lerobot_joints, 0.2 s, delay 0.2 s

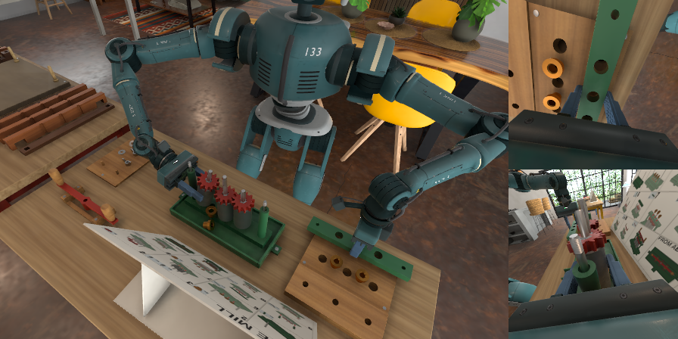R joints 80 58 -112 103 8 32 -125, 446 -97 901, 16 96 -23, 99 -16 4, 47. L joints 77 69 -90 113 80 -81 -55, 407 318 847, 2 1 -100, -99 17 -2, 40. Torso joints 360. Base. Camera 846 181 1475, -66 -24 -72, -38 92 5
{"right_j1.pos": 80.1, "right_j2.pos": 58.0, "right_j3.pos": -112.3, "right_j4.pos": 102.8, "right_j5.pos": 7.5, "right_j6.pos": 32.5, "right_j7.pos": -124.7, "right_grip.pos": 43, "left_j1.pos": 77.2, "left_j2.pos": 68.5, "left_j3.pos": -89.9, "left_j4.pos": 112.7, "left_j5.pos": 79.6, "left_j6.pos": -80.6, "left_j7.pos": -54.6, "left_grip.pos": 36, "t1.pos": 359.7, "forward.pos": 0.0, "left.pos": 0.0, "turn_left.pos": 0.0}

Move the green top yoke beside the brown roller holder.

{"right_j1.pos": 79.7, "right_j2.pos": 58.1, "right_j3.pos": -111.9, "right_j4.pos": 102.7, "right_j5.pos": 7.8, "right_j6.pos": 32.7, "right_j7.pos": -125.3, "right_grip.pos": 34, "left_j1.pos": 76.7, "left_j2.pos": 68.3, "left_j3.pos": -90.0, "left_j4.pos": 112.7, "left_j5.pos": 79.1, "left_j6.pos": -80.2, "left_j7.pos": -54.3, "left_grip.pos": 27, "t1.pos": 360.0, "forward.pos": -0.1, "left.pos": -0.2, "turn_left.pos": 0.0}
